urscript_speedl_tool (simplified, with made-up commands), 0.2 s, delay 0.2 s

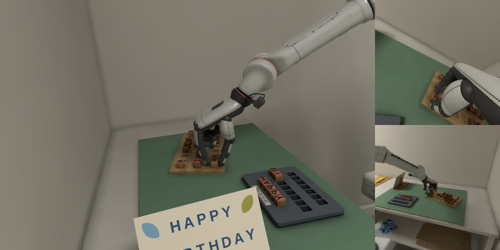R 45 383 745, -4 100 1, -99 -4 14, 8, tips 21 44 177, 22 83 178, 9 62 105, -14 57 93, -31 55 85. Base. Camera 431, -3 34 94, 100 9 0

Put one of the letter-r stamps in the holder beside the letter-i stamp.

speedl(in_tool([0.034, -0.056, -0.101, 0.06, -0.06, -0.11]), a=5)
rq_move(255)
set_thumb([0.001, 0.012, -0.005])
set_index([0.003, -0.011, -0.005])
set_middle([0.000, 0.004, -0.014])
set_ring([0.000, 0.000, -0.011])
set_little([0.003, 0.005, -0.011])
set_base([0.000, 0.000, 0.00])
